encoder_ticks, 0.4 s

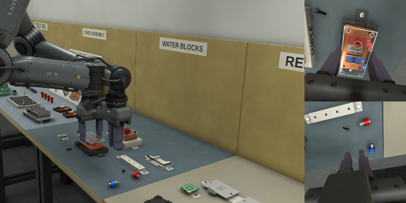R joints -31 2 -5 116 13 -85 -5, 245 -236 112, 0 0 -100, -3 -100 0, 18. L joints 20 12 -65 79 -63 -63 -147, 288 10 49, 0 0 -100, -100 1 0, 57. Torso joints 646. Base. Camera -278 -1084 505, 59 76 -25, 79 -61 3
1692,2072,1986,3373,2191,1079,1989,18,2280,2188,1314,2950,1328,1326,374,57,646,0,0,2048

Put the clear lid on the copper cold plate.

1692,2072,1986,3373,2191,1079,1989,18,2284,2189,1301,2939,1349,1336,362,47,646,0,0,2048
